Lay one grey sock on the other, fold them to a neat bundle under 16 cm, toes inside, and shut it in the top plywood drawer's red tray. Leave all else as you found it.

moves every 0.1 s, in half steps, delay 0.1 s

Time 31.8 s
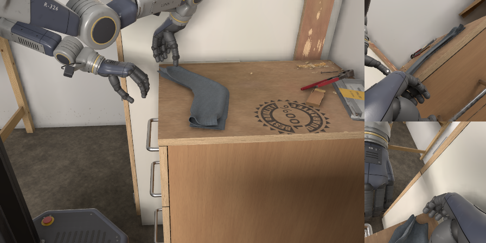C532 R489588479507599492434510574063t515508624i521585625m504586626r487587622l472587609e453542413 L467608456547588493413548513030t515476624i521430625m504431625r487430622l473428609e347555481

R498522496t500505500i500495500m500495500r500495500l500497500
R498522499i500495500m500495500r500495500l500496500
R498518499t500504500i500495500m500495500r500495500l500496500
R498510499t500504500i500495500m500494500r500495500l500496500
Rt500504500i500495500m500495500r500495500l500496500
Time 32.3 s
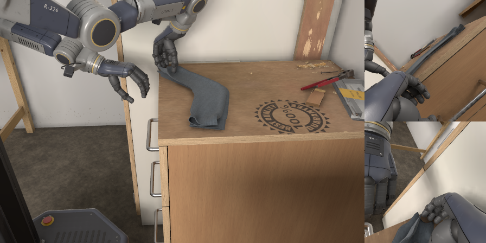C532 R489593479506600492434510574048t515514624i521577625m504578625r487580622l472580609e453543412 L467607456547588493413548513030t515476624i521430625m504431625r487430622l473428609e347555481

R500504496t500504500i500495500m500495500r500494500l500496500
Rt500504500i500495500m500495500r500494500l500496500
R499506494t500504500i500495500m500495500r500494500l500496500
Rt500504500i500495500m500495500r500494500l500496500
Rt499504500i500495500m500495500r500494500l500496500
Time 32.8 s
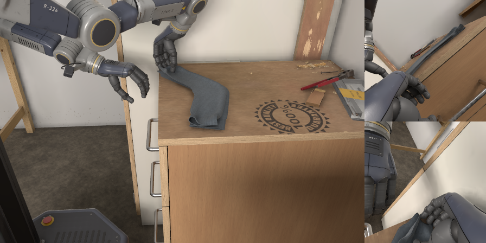C532 R489593479506600493434509574036t516520624i521573625m504570625r487571622l472574609e453543412 L467608456547588493413548513030t515476624i521430625m504431625r487430622l473428609e347555481

R499506494498502499500t499505500i500495500m500495500r500494500l500495500
Rt500505500i500495500m500495500r500494500l500495500
Rt500505500i500494500m500495500r500494500l500495500
Rt500505500i500494500m500495500r500494500l500494500
Rt500506500i500494500m500495500r500494499l500494500
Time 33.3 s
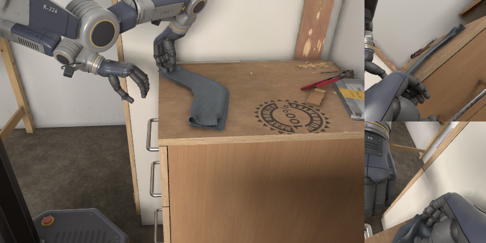C532 R489593479506600493435509575024t515526625i521568626m504563626r487561622l472567610e453543412 L467608456547588493413548513030t515476624i521430625m504431625r487430622l473428609e347555481

Rt500506500i500493500m500494500r500494499l500494500
R500508496t500506500i500493500m500494500r500494500l500494500
Rt500506500i500493500m500494500r500495500l501494500
Rt500507499i500492499m500494499r500495500l501494500
Rt500507499i500492499m500494499r500495500l500494500
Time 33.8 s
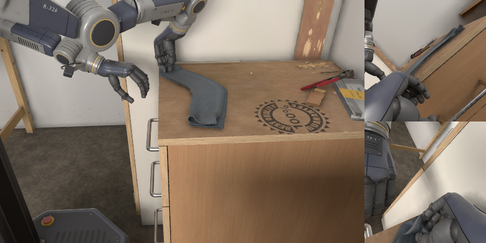C532 R489594479506600493435509575009t515533625i521560626m504554626r487552622l472557610e453543412 L466607456547588493413548513030t515476624i521430625m504431625r487430622l473428609e347555481

Rt500507499i500492499m500494499r500495500l500494500
Rt500502500m500495500l500495499
Ri500493499
Ri500493498
Rt501517495i499492497m501495498
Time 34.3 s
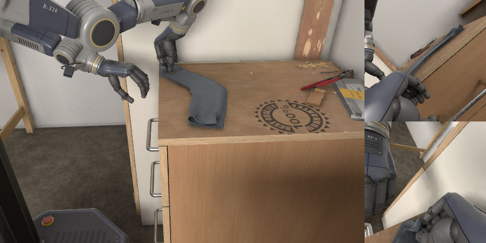C532 R489594479507599492435510575002t515534625i522552626m503549626r487547622l472549609e453543412 L467607456547588493413548513030t515476624i521430625m504431625r487430622l473428609e347555481

Rt503532487i498485493m501491495
Rt505544477i497479489m502488492
hold
Rm503488493 L498500499
R496498495502502501500
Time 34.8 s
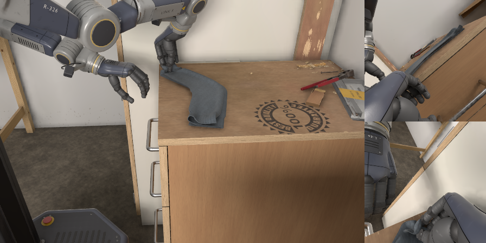C532 R490594479507599492435510575000t515537625i522552626m502547625r487547622l472549609e453543412 L467608455547588493413548513030t515476624i521430625m504431625r487430622l473428609e347555481

R498488492502502504500
R502468485506506506500
R507448476510510506500
R511438467515514509500
R515434457518520513500e493522489
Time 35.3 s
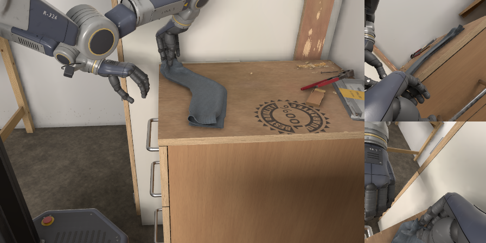C532 R491586476502600498439503579000t516538625i522552626m503548625r487547622l472549609e452547411 L467608456547588493413548513030t515476624i521430625m504431625r487430622l473428609e347555481

R520442444519522514500
R525452433520522513500
R529462422520524513500
R532472414521524511500
R534486411524524510500
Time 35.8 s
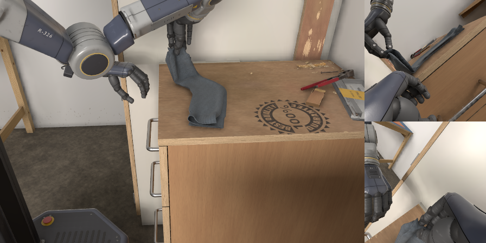C532 R498572459492598519459479589000t515538625i522552626m503548626r487547622l472549609e450555405 L467608456547588493413548513030t515476624i521430625m504431625r487430622l473428609e347555480

R534498411524524510500
R532510410524524507500e496528469
R531518411522524506500
R529524419520522505500
R526528427518518504500
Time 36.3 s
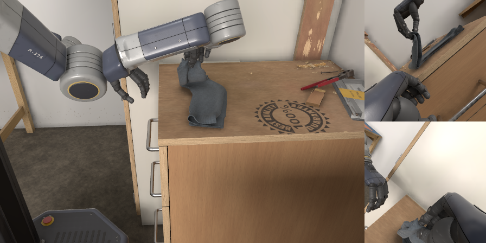C532 R507573435492590543482456588000t515538624i522552626m503548626r487547622l472549609e449564395 L467608455547588493413548513030t515476624i521430625m504431625r487430622l473428609e347555481

R522530438515514502500
R517534449512512503500
R515536457511510502500
R514536459509510501500
R512532461508510498500
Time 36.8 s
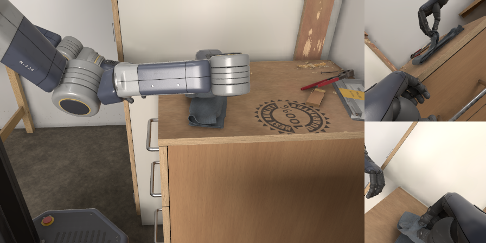C532 R513582420496583556495444583000t515538624i522552626m503549626r487547622l472549609e449568388 L467608455547588493413548513030t515476624i521430625m504431625r487430622l473428609e347555480

R510530464507508500500
R510522473506506501500
R506514483504504500500
R500508493
hold
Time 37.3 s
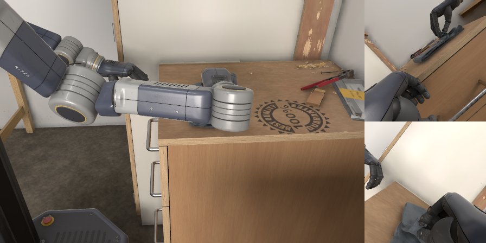C532 R516589413499579561500439579000t515539624i522552626m503549626r487547622l472549609e449570383 L467608455547588493413548513030t515476624i521430625m504431625r487430622l473428609e347555480

R498498499
hold
hold
Rt505539479
R498498499t504532484i498483492m502493495r500504501l499503501
R499496497t501507496i499503499m501511500r499518502l497515503
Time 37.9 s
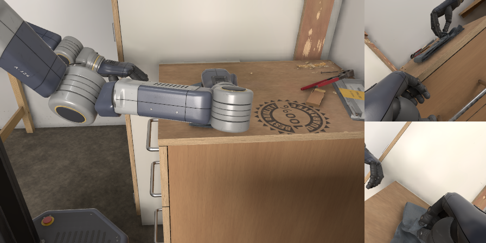C532 R516589413499580560500440580000t515539624i522553626m503549626r487547622l472549609e449570383 L467608455547588493413548513030t515476624i521430625m504431625r487430622l473428609e347555480

R499492494t500479501i501520501m500528502r498527501l498528502
R497490489t500471501i503526500m500529501r500527500l501529500
R498486477t500469501i502523499m501520499r501516499e509494501
R498480468496498500500t500485499i501513498m501510497r502510499l502509498
R498468468485494498500t500496499i500505499r501506499l501504499
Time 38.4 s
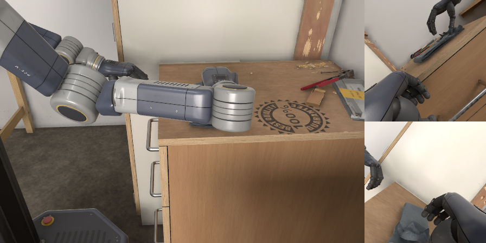C532 R516586409499580560500440580052t515512625i521580626m504579626r487578623l472582610e450570383 L467608455547588493413548513030t515476624i521430625m504431625r487430622l473428609e347555480

R498458480475492494500m500502500e521490489
R499458513465486492500e519488495
R497462550453482492500
R496474582451482491500
R497488604454484491500
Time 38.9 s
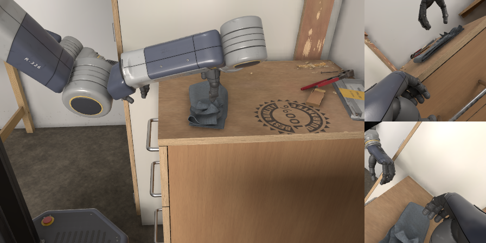C532 R516577412499595531486469594057t515511624i521583625m504582625r488583622l472585610e456566383 L467608455547588493413548513030t515476624i521430625m504431625r487430622l473428609e347555481

R496500610454484491500
R497510608454482491500
R496520601454484491500
R495528591459486491500
R496526568469488493500
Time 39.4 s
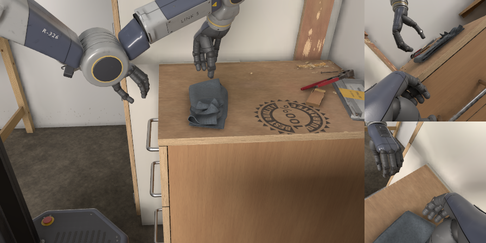C532 R516580440506599486470515594056t515511624i521583625m504582626r488583622l472585610e460555395 L467608456547588493413548513030t515476624i521430625m504431625r487430622l473428609e347555480

R497518543482492496500
R497508520492496498500
hold
hold
hold
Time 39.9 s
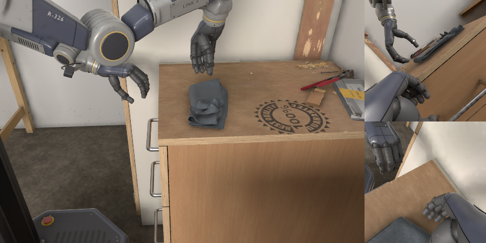C532 R516583448510596473466528589056t515511624i521583625m504582626r488583622l472585610e462547401 L467608455547588493413548513030t515476624i521430625m504431625r487430622l473428609e347555480

R498512496502496501500t500505500i500496500m500496500r500496500l500497500
R500526493502494501500t500506500i500495500m500495500r500495500l500496500
R502534489500492500500i500495500m500495500r500495500
R502534489500492500500t500504500i500495500m500495500r500495500l500497500
R499526490501492498500t500504500i500495500m500495500r500495500l500496500
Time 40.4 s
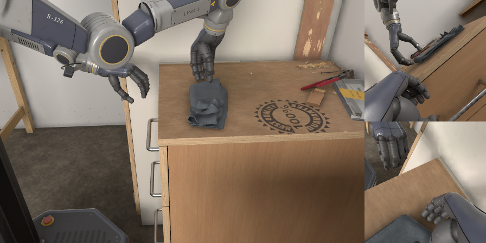C532 R517589447511596474461528588046t515516624i521578625m504577626r488578622l472581610e462548399 L467608456547588493413548513030t515476624i521430625m504431625r487430622l473428609e347555481

R500518493i500495500m500495500r500495500
R500508496500498500500t500503500i500495500m500495500r500495500l500496500
R498502496t500503500i500496500m500495500r500495500l500496500
Rt500503500i500496500m500495500r500495500l500496500
R498502499t500504500i500496500m500495500r500495500l500496500
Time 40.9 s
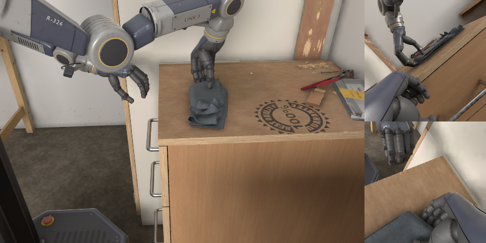C532 R517593446512596475458528587034t515521624i521570625m504569626r488570622l472574610e462549398 L466608456547588493413548513030t515476624i521430625m504431625r487430622l473428609e347555481

Ri500496500m500495499r500494500l500495500
Rt500504500i500496500m500494499r500495500l500495500
R499500497500502500500t500504500i500496500m500495500r500494500l501494500
Rt500504500i500496500m500496500r500494500l501494500
R497500498t500504500i500496500m500496500r500494500l500494500
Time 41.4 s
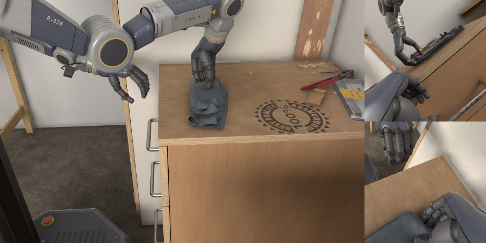C532 R517593446511596475459528587022t515526624i521564625m504561625r488561622l472567610e462549398 L467608456547588493413548513030t515476624i521430625m504431625r487430622l473428609e347555481

R497500498t500504500i500496500m500495500r500494500l500494500
Rt500505500i500496500r500494500l500494500
Rt500505500i500496500m500495500r500494500l500494500
R498500499t500506500i500496500m500495500r500494500l500494500
Rt500506500i500495500m500495500r500494499l500494500
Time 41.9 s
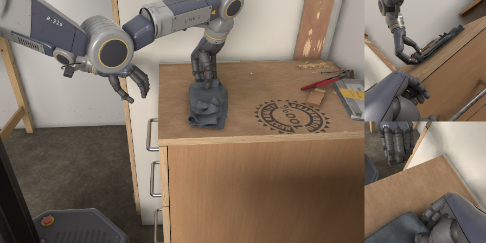C532 R517593446511596475459528587011t515530625i521558625m504555625r488552622l472557610e462549398 L467608456547588493413548513030t515476624i521430625m504431625r487430622l473428609e347555481

Rt500507500i500495500m500495500l500494499
Rt500508499i500495500m500494500l500494499
R499502497500502500500t500504499i500494500
R499500497i500493499r500499500
R498494496t500506498m500497498
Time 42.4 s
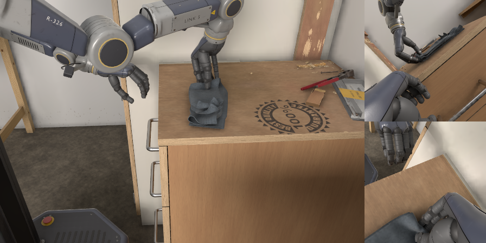C532 R517593446511596475460528587006t515531626i521553626m504550627r488548621l472549609e462549398 L467608456547588493413548513030t515476624i521430625m504431625r487430622l473428609e347555481

R499486494504502500500t501522493i499491496m500494496
R499474490510506504500t504536486i498485493m501490494
R499464486514510504500t506545478i498480489m501487493
R500460481517514506500
R499460476523518509500e490516494
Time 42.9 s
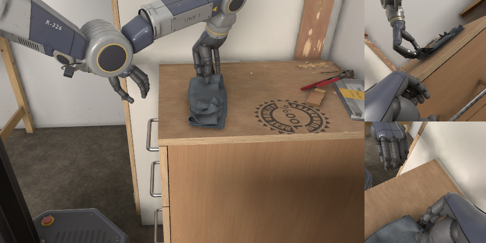C532 R517587444508598482464520591003t515534625i523552626m506552627r487548622l472548609e461551397 L467608456547588493413548513030t515476624i521430625m504431625r487430622l473428609e347555481

R497464470525522509500
R496470465526524507500m500484491
R497474458527524505500i498477489
R498476454526522504500t506542478
R496480453527522502500
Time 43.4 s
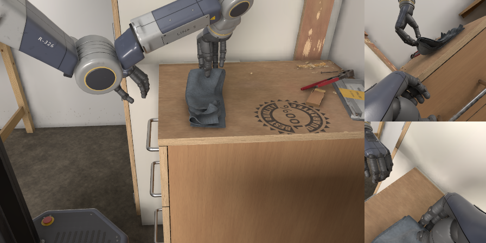C532 R516579436500600507484494599002t514535625i521553626m502552628r487548622l472548609e457558394 L467608456547588493413548513030t515476624i521430625m504431625r487430622l473428609e347555481

R494484452528522503500
R495492450527524502500
R495500450526524500500
R494508452527522498500
R494512452528522496500
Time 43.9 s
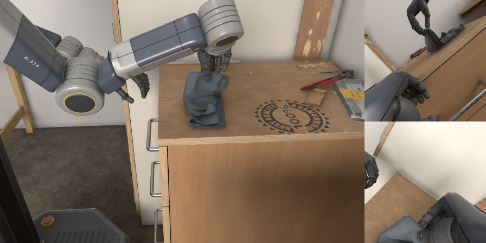C532 R516576423503595532506467594002t513535625i520553626m502552628r487548622l472548609e449568389 L467608455547588493413548513030t515476624i521430625m504431625r487430622l473428609e347555481

R494516452528522496500
R493518451527522498500
R493522451525522497500
R493526451523522493500e452524482
R493528454521520492500
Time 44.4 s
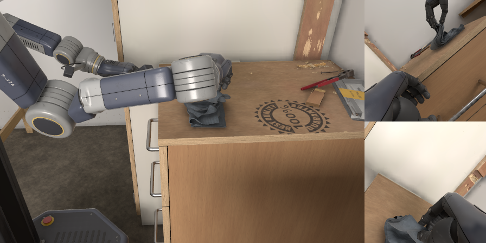C532 R515581410516583554524444579002t513536625i520553626m502552628r487549622l472548609e437577382 L467608455547588493413548513030t515476624i521430625m504431625r487430622l473428609e347555481

R493526458520516494500
R494522468515512495500
R496514479509510496500
R499506490i498476488
hold
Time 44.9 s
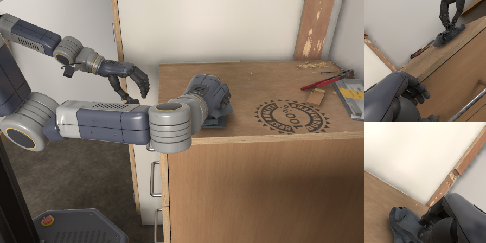C532 R514586402528573562530432567002t512536625i520553626m502553628r487549622l472548609e427581378 L467608455547588493413548513030t515476624i521430625m504431625r487430622l473428609e347555481

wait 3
R497498498
R497496498t506530486i498485493m503491494r500504500l499506501
R496492495t503506497i499504499m501507498r499518502l498516502
R495490490t502485500i499518500m501516498r500524499l499523501
R489486479t501480500i499520499m501518498r500520500l502521499
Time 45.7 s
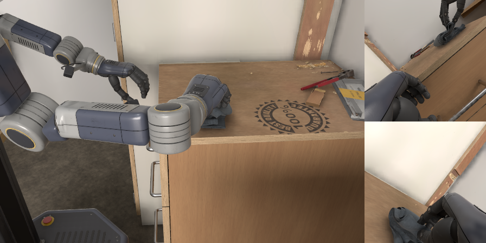C532 R514586401528574562530432567003t514537624i523555626m503556628r487555623l471555610e426582377 L467608455547588493413548513030t515476624i521430625m504431625r487430622l473428609e347555481

R486482470499502502500t501479500i499519498m501515498r501510498l502513499
R485470467494510506500t500491500i499508499m501508499r501504499l502507499
R487458471487518513500t500499500i499502500
R498454477477528521500i500498501m500500501r500501500l500501500
R512458484470536526500
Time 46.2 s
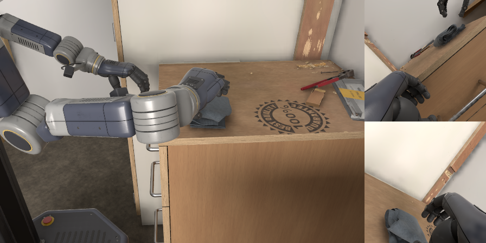C532 R511579394528578556539438568043t515517624i521576625m504575625r488574621l473577609e426582376 L467608455547588493413548513030t515476624i521430625m504431625r487430622l473428609e347555481

R524468484468540529500e538482533
R531478484467544531500
R535484482468544529500
R531486479470540526500
R524490484476530520500
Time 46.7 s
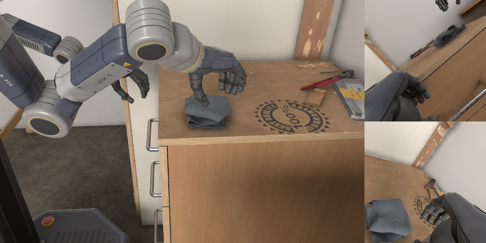C532 R518572388518596520576474559040t515519624i521574626m504574626r487575622l472577609e436577384 L467608455547588493413548513030t515476624i521430625m504431625r487430622l473428609e347555481

R514494490484518514500
R506496494491510506500
hold
hold
hold
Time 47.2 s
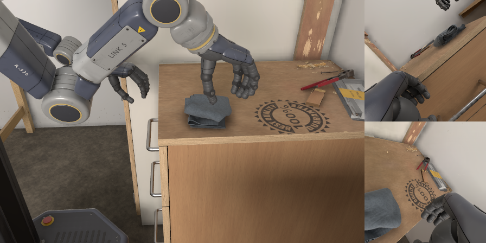C532 R522570385508600505588490547040t515519624i521574626m504574626r487575622l472577609e443572387 L467608455547588493413548513030t515476624i521430625m504431625r487430622l473428609e347555481

hold
hold
R498500499
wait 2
R497500501 B499500500
B492496503
B479490508
B466484513
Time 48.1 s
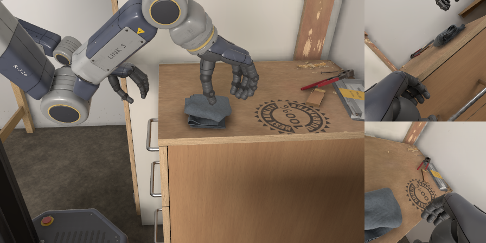C532 R521571385508600504587491548040t515519624i521574626m504574626r487575622l472577609e441573387 L466608455547588493413548512030t515476624i521430625m504431625r487430622l473428609e346555480

B456480516
B451478517
B452478517
B460481515
R507504500 B471486512
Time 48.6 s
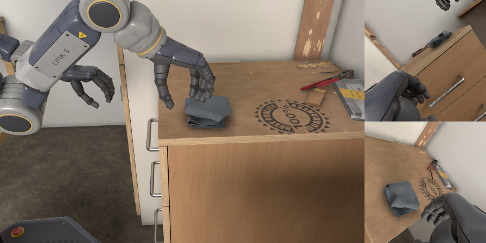C532 R498570380509599505584490553040t515519624i521574626m504574626r487575622l472577609e419573378 L439607447548588496413548507030t515476624i521430625m504431625r487430622l473428609e318554465

B484493506
hold
hold
hold
hold
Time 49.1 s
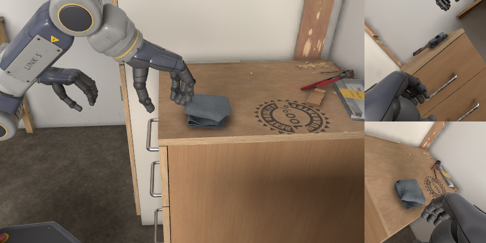C532 R491571379508600505583490555040t515519624i521574626m504574626r487575622l472577609e412573374 L431608444548588497412548505030t515476624i521430625m504431625r487430622l473428609e309555459

hold
hold
hold
hold
R507500508500506500500t500496501i500504500m500504500r500504500l500504500 L514506501501498496500
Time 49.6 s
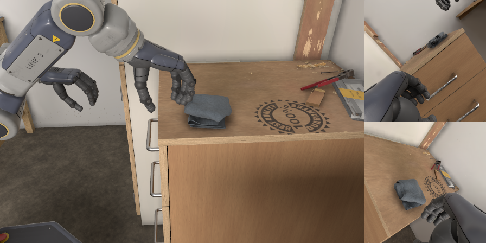C532 R491571379508600505583490555040t515519624i521574626m504574626r487575622l472577609e412573374 L431608444548588497412548505030t515476624i521430625m504431625r487430622l473428609e309555459

R514500518499512502500t500488501i500513500m500513500r500513500l500513500 L531514498500496490500
R523502532499520504500t500480500i500520500m500519500r500520500l500519497 L555524496499494484500
R534502545499526504500t500476499i500521500m500523500r500522500l500520493 L577534497500492480500
R541502553499530504500t500480498i500519498m500520499r500520500l501511495 L590540497499492477500
R542506554499534504500i500512498l500508496 L592544496499492477500
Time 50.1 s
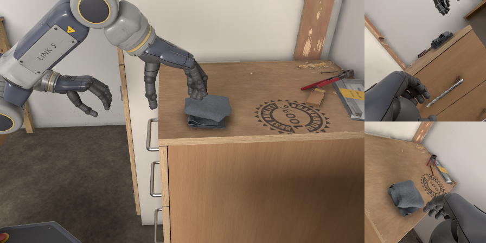C532 R497571386506600504590493542079t515500625i521594626m504593626r487595622l472596607e413570378 L443613444557582499418557501030t515476624i521430625m504431625r487430622l473428609e318566449

R546512556498534503500l499506497 L588544495500494480500
R547516557498532503500 L580540497500494483500
R548524560499528504500 L560530500500496487500
R544532558499524504500 L537520500500498493500
R533528542499518502500 L517508497
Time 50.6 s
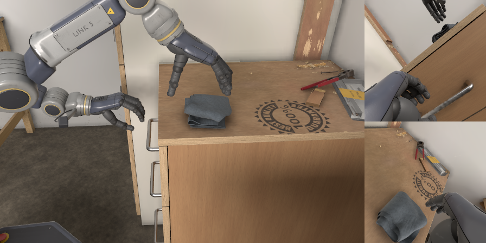C532 R510576402501600501599499513096t515488623i521606624m504606625r487607622l472604602e417563386 L467624444571571503429571497030t515476624i521430625m504431625r487430622l473428609e341579436

R521516528500512500500
R509506512500506500500
R502502501
L498500499
hold
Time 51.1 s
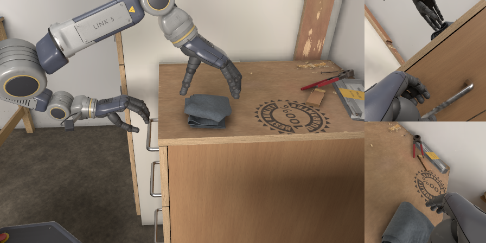C532 R516580409500600500600500503096t515488623i521606624m504606625r487607622l472604602e420558388 L469625444571570503430571497030t515476624i521430625m504431625r487430622l473428609e343580436

R497500498 L500500500
R497510498 L503504500
R497524500 L508508499
R498538499 L514514498
R498546499 L517518500
